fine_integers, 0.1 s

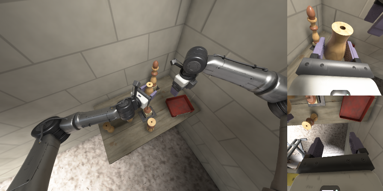R 505 -211 1094, 0 0 -100, 52 -85 0, 75. L 529 -60 1057, 68 -72 -18, -73 -69 0, 55. Base. Head -4 58. Camera 229 -5 1493, 53 -4 -85, -7 -100 0
50539,-21083,109354,30213,8543,-51,7492,52894,-5990,105722,19152,-8239,15999,5460,0,0,0,-699,10117

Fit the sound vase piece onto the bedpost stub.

50544,-21085,109358,30206,8531,-38,7492,52900,-5988,104860,19154,-8235,15997,4460,-1,17,0,-696,10117
